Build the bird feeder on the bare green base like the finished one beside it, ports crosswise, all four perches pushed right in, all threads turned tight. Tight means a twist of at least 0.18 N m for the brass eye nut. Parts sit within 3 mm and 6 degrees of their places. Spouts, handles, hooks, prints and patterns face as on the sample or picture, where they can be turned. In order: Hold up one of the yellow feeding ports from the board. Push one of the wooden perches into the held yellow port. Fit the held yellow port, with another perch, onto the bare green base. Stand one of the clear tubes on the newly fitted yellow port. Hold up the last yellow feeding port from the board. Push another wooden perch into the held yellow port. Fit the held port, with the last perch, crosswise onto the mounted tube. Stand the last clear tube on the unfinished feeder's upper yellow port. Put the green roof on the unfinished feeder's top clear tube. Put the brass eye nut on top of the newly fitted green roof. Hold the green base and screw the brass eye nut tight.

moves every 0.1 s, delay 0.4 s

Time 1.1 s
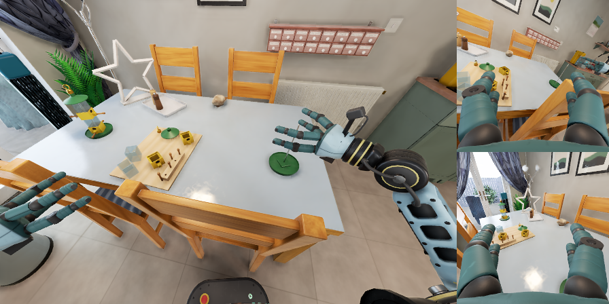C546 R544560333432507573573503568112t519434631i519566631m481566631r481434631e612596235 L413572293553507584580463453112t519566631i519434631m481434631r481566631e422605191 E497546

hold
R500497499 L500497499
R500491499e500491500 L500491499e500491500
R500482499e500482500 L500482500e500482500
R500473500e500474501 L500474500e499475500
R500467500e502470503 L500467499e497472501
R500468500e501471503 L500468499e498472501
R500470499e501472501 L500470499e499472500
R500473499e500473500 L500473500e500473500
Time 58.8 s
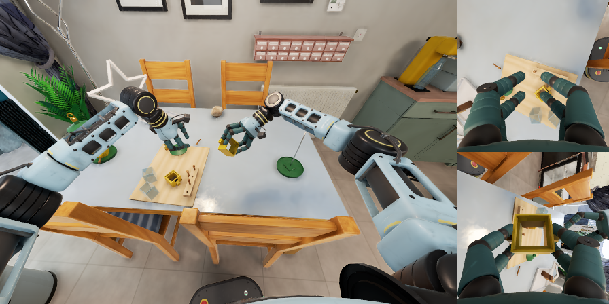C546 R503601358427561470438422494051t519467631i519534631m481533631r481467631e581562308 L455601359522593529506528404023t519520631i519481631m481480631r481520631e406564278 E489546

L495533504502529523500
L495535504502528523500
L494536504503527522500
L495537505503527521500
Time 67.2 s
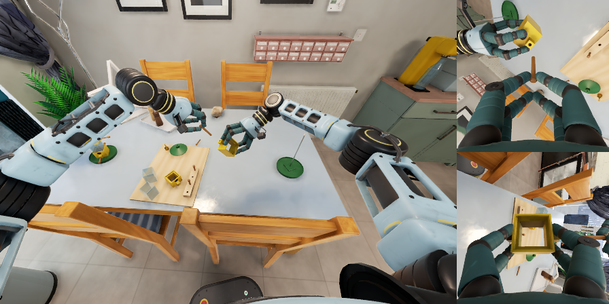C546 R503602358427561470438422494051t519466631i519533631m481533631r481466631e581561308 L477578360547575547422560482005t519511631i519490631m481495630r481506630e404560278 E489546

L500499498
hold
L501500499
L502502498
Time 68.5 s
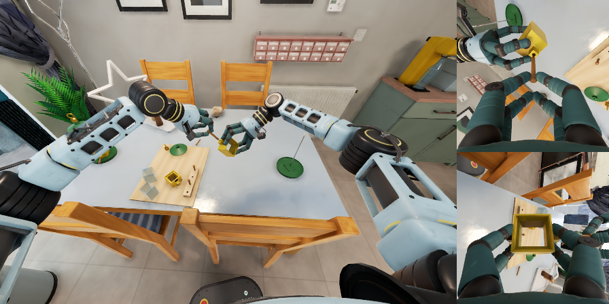C546 R503602358427561470438422494051t519466631i519533631m481533631r481466631e581561308 L481582359550573547424563483005t519511631i519490631m481495630r481506630e405563278 E489546

hold
hold
hold
L502503499t500487494i500521489m500518490r500483490
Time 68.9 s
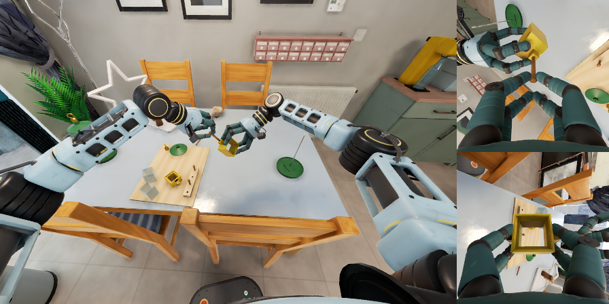C546 R503602358427561470438422494051t519466631i519533631m481533631r481466631e581561308 L483584359550573547424563483005t519511631i519490631m481495630r481506630e406564278 E489546

L503504499t500485493i500523487m500520488r500480488
L503504499i500524487
hold
Lm500520488
hold
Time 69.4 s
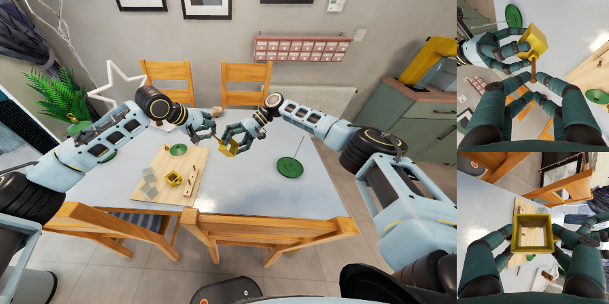C546 R503602358427561470438422494051t519466631i519533630m481533631r481466631e581561308 L483585360550573547424563483004t518511630i519490631m481495630r481505630e406564279 E489546

hold
L503502498
L504504498
L505506499
L505506499
L505506499
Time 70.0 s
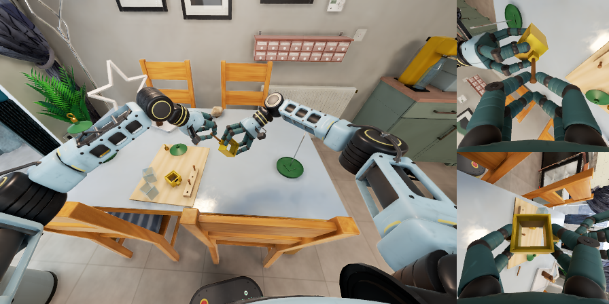C546 R503602358427561470437422494051t519466631i519533630m481533631r481466631e581561308 L484585360550573547424563483004t518511630i519490631m481495630r481505630e406564279 E489546

L505506499
hold
hold
hold
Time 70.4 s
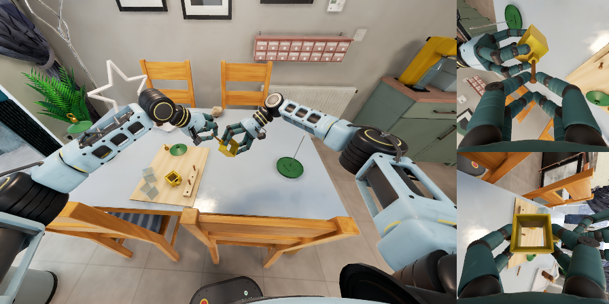C546 R503602358427561470437422494051t519465631i519532630m481532631r481465631e581561308 L485587360550573547424563483004t518510630i519490631m481495630r481505630e407565279 E489546

Rt500522496i500470489m500470489r500534489
hold
hold
L500500498
L498498498
